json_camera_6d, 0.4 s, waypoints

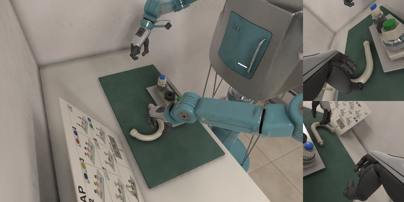R -54 -199 976, -3 71 70, -67 51 -55, 16, tips 17 25 106, 17 68 108, 7 43 74. L 28 101 787, -3 71 70, 78 46 -43, 35, tips 15 -22 124, 24 -72 125, 6 -72 125. Base. Camera 1480, 3 -71 -70
{"right": {"position": [-0.054, -0.199, 0.976], "rotation": [0.744, 0.484, -0.460, -0.667, 0.507, -0.546], "gripper": 0.016, "thumb": [0.017, 0.025, 0.106], "index": [0.017, 0.068, 0.108], "middle": [0.007, 0.043, 0.074]}, "left": {"position": [0.028, 0.101, 0.787], "rotation": [0.629, -0.529, 0.570, 0.777, 0.460, -0.430], "gripper": 0.035, "thumb": [0.015, -0.022, 0.124], "index": [0.024, -0.072, 0.125], "middle": [0.006, -0.072, 0.125]}, "base": [0.000, 0.000, 0.000]}

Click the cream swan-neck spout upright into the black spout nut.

{"right": {"position": [-0.054, -0.199, 0.976], "rotation": [0.744, 0.485, -0.459, -0.667, 0.507, -0.546], "gripper": 0.016, "thumb": [0.017, 0.025, 0.106], "index": [0.017, 0.068, 0.108], "middle": [0.007, 0.043, 0.074]}, "left": {"position": [0.027, 0.118, 0.808], "rotation": [0.629, -0.529, 0.570, 0.777, 0.460, -0.430], "gripper": 0.036, "thumb": [0.015, -0.021, 0.124], "index": [0.024, -0.072, 0.125], "middle": [0.006, -0.073, 0.126]}, "base": [0.000, 0.000, 0.000]}
